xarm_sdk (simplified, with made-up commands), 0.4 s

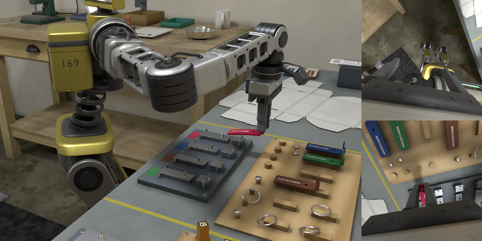R 363 -388 85, 0 -1 -100, -69 -72 0, 14. L 180 214 303, 0 0 -100, 0 -100 0, 110. Base. Camera -52 -1162 457, 24 89 -39, 96 -26 0
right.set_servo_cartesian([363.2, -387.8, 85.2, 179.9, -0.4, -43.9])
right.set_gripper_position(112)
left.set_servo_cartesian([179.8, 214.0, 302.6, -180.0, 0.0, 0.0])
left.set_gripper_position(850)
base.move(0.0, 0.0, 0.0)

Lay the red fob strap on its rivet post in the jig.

right.set_servo_cartesian([320.4, -316.6, 75.3, 179.7, 0.1, -42.7])
right.set_gripper_position(67)
left.set_servo_cartesian([179.9, 214.2, 302.6, -180.0, 0.0, 0.0])
